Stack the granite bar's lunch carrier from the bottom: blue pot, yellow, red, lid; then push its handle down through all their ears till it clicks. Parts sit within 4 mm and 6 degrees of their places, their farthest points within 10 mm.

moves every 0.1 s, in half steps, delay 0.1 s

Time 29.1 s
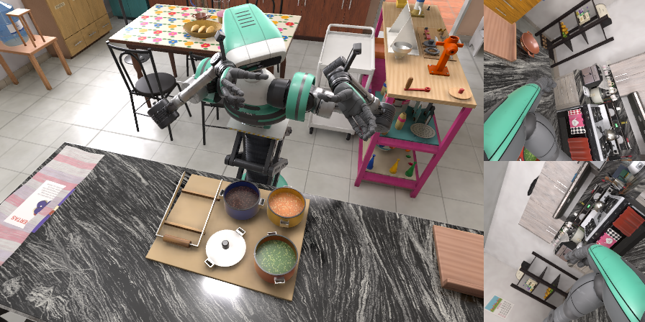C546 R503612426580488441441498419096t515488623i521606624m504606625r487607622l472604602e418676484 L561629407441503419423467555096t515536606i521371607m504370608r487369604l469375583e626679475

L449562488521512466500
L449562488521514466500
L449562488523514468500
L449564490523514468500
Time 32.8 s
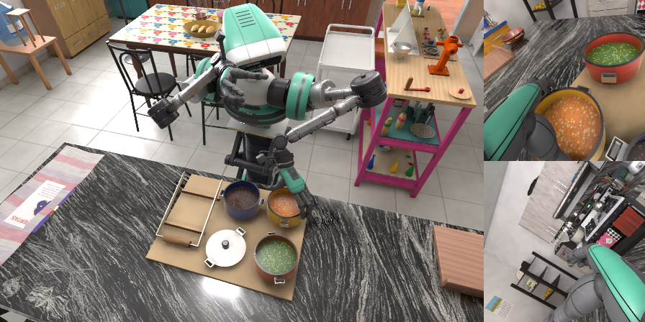C546 R503612426580488441441498419096t515488623i521606624m504606625r487607622l472604602e418675484 L531715402480596482435500576096t515534609i521374610m504373611r487373608l470378587e598638458

Lt500500499i500505504m500505504r500505504l501504505
Lt500502497i500507504m500506504r500505504l501504504
Li500501501m500506504r500506504
L500500500m500505504r500506504l500503503
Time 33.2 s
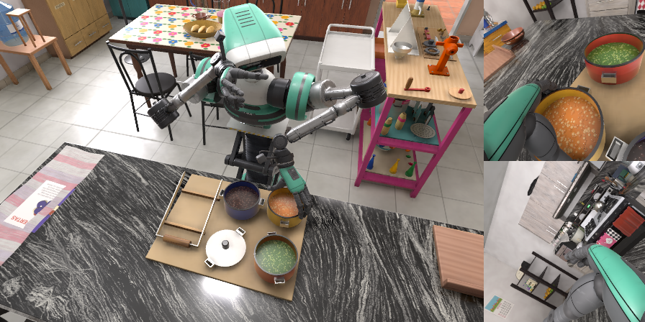C546 R503612426580488441441498419096t515488623i521606624m504606625r487607622l472604602e418675484 L531715402480596482435501576096t515534608i521379615m504380617r487379613l472383592e599638458

Lm500505504r500505504l500504504
Lt500493505i500506503m500503500r500503502l500505504
Lt500483510i500513505m500506500
Lt500473514i499518506m500510501
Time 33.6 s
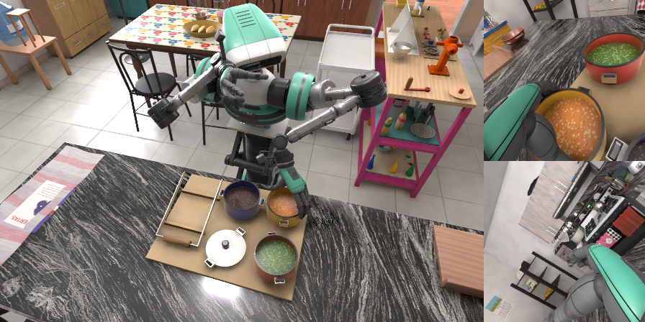C546 R503612426580488441441498419096t515488623i521606624m504606625r487607622l472604602e418675484 L531715402480596482435501576096t516532610i521381616m504382619r487385617l472388597e599638458

Lt499474511i499517506m500511502r500501500
Lt499474510i499522508m500517505r500508503l500503502
Lt499474509i499523508m501518505r501508503l500504503
Lt498475508
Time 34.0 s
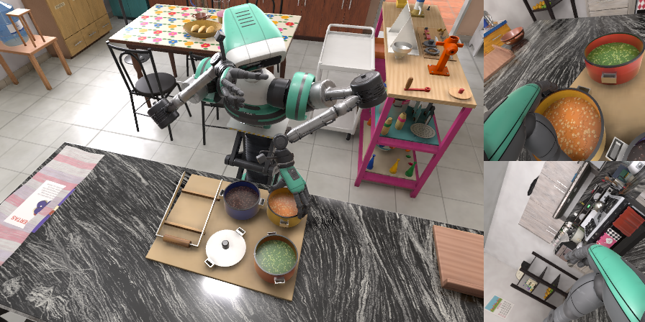C546 R503612426580488441441498419096t515488623i521606624m504606625r487607622l472604602e418675484 L531715402479596482435500576096t517525616i521382616m503383619r487386617l472390598e599638458

Li499523508r501507502
Lt496476508
L500500498
L500496498t494478507i499524508m501518504
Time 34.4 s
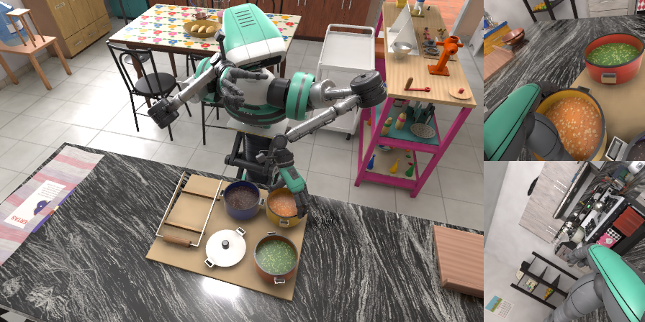C546 R503612427580488441441498419096t515488623i521606624m504606625r487607622l472604602e418675484 L531715402480596482435501576096t518525617i521382617m504383620r487387618l472393600e598638458

L500490498
L500482500500502500500t494479507m501518504r501507503
L500470502500506500500e517506511
L500458502500516500500t494480506r502509503
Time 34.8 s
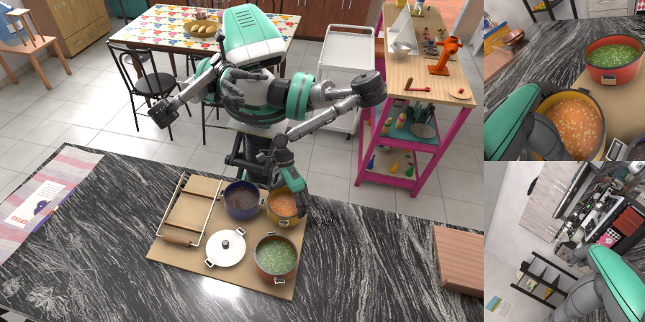C546 R503612426580488441441498419096t515488623i521606624m504606625r487607622l472604602e418675484 L531713402480596483437501577096t516526617i522383617m504384621r487387618l472393600e600638459

L502448500500528500500
L502440500500536500500t495481506m502518503r502510503
L502440502500538500500
L496446502500540500500
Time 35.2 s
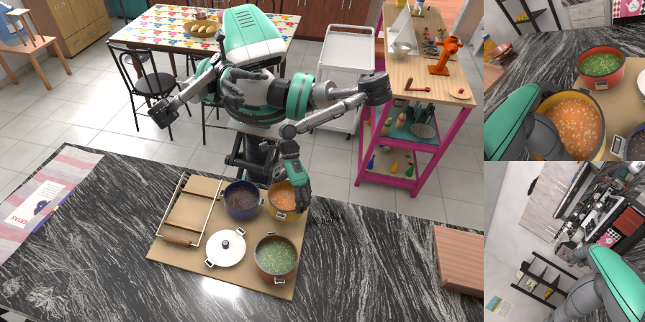C546 R503612426580488441441498419096t515488623i521606624m504606625r487607622l472604602e418675484 L531702402476596488455500589096t516525617i522383617m504384621r488387618l472393600e609642465

L490452503500540500500
L482460503500540500500t496481506i498524507m501520503r501511503
L476464504498540500500
L470472506498540500500
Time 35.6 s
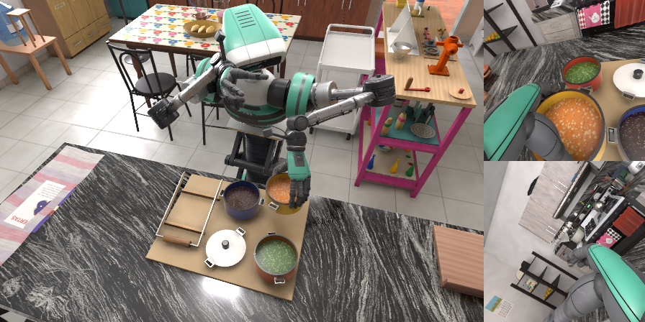C546 R503612426580488441441498419096t515488623i521606624m504606625r487607622l472604602e418676484 L528695403473596495482500598096t516525617i522383617m504384621r487387618l472393600e613645468

L465474509500540500500
L461480511500540500500
L457482510500540500500
L455486510500540500500
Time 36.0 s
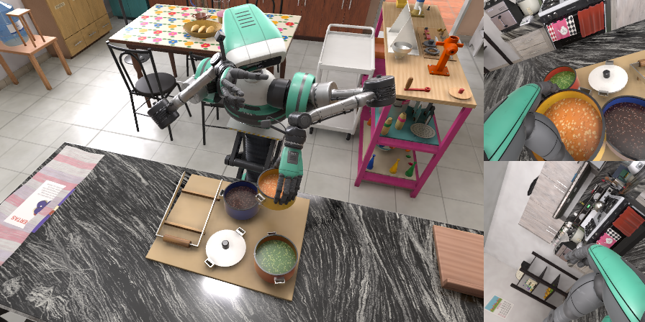C546 R503612426580488441441498419096t515488623i521606624m504606625r487607622l472604602e418676484 L520691405473596502510500600096t516525617i522383617m504384621r487387618l472393600e613645467

L451486512500540500500t496481506i498525507m502521503r502512504
L451490512500540502500
L449490512500540502500
L449492512500540500500
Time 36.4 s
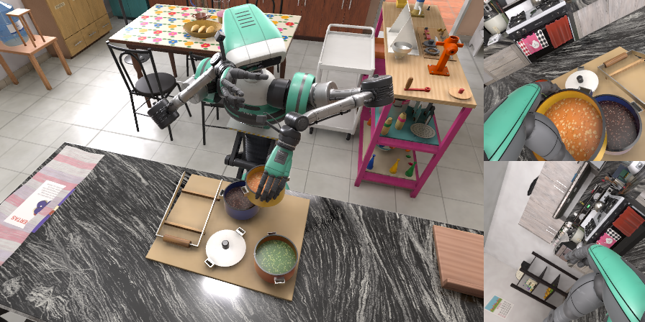C546 R503612426580488441441498419096t515488623i521606624m504606625r487607622l472604602e418676484 L510689407474596510537500593096t517525617i522383617m504384621r487388619l472393600e608643464

L449494512500540500500r502513504
L451496512500540502500
L453498512500540502500
L457500512500540502500
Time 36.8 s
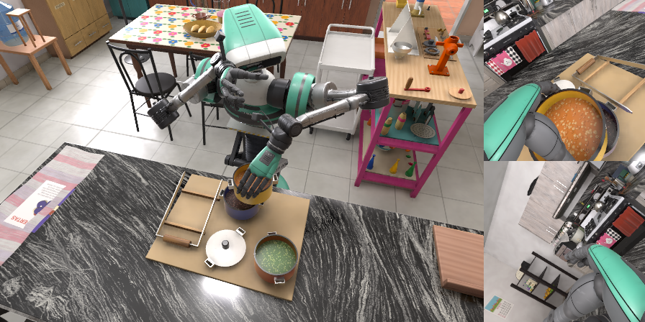C546 R503612426580488441441498419096t515488623i521606624m504606625r487607622l472604602e418675484 L500689410478596517562500579096t518526617i522383617m504384621r487388619l472393600e603642459

L461506509498540500500
L467510509498538500500t493480506m502520503r502513504
L476514506500532502500
L488516503500524502500
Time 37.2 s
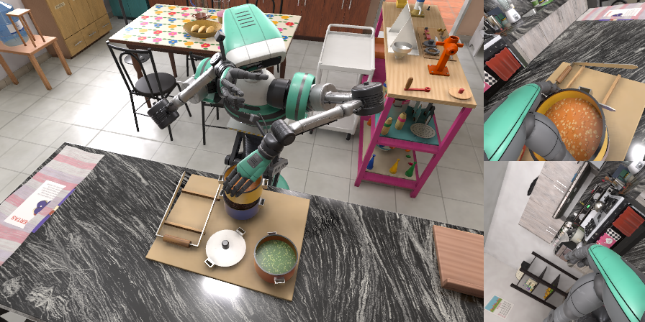C546 R503612426580488441441498419096t515488623i521606624m504606625r487607622l472604602e418675484 L493692411483596522580501560096t518526617i522383617m504384621r488388619l472393600e597644453

L498514500500516500500
L500506502
hold
hold
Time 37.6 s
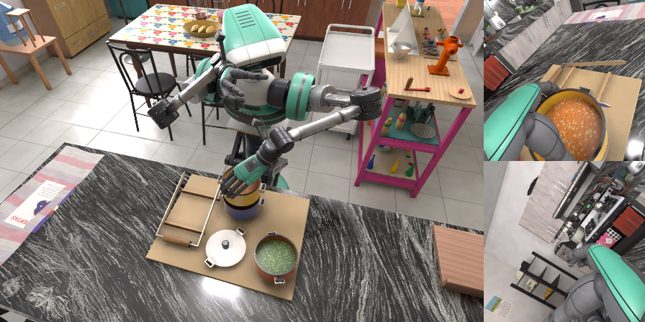C546 R503612426580488441441498419096t515488623i521606624m504606625r487607622l472604602e418676484 L493694411484596523584501554096t518526617i522383617m504384621r488388619l472393600e597646451

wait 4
L502494502
hold
hold
hold
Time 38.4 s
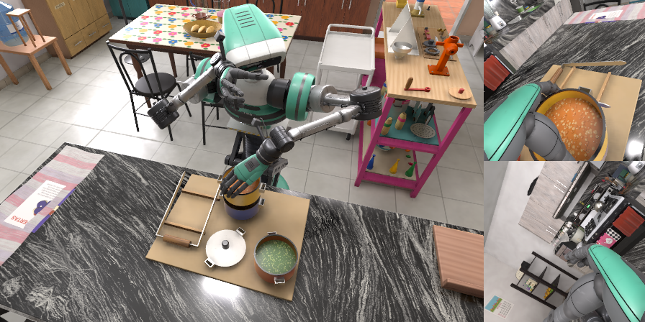C546 R503612426580488441441498419096t515488623i521606624m504606625r487607622l472604602e418676484 L493694412484596523584501555096t518526617i522383617m504384621r488388619l472393600e597646452

L498506500
L496516498t492479506r503513504
L496520498
L498516500
L500514500r503512503
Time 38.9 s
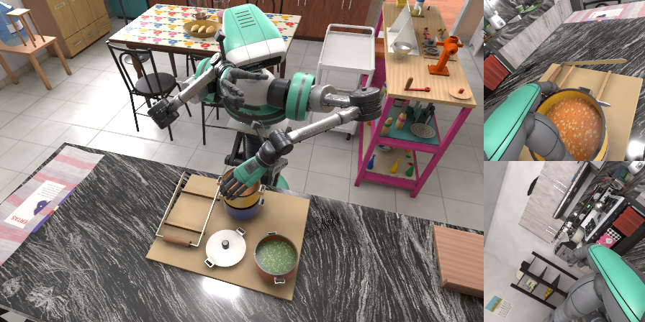C546 R503612426580488441441498419096t515488623i521606624m504606625r487607622l472604602e418676484 L492697411484596523584501555096t517525617i522383617m504384621r488388619l472393600e596647451

L502510502
L502504502
Li498525507r502514504
hold
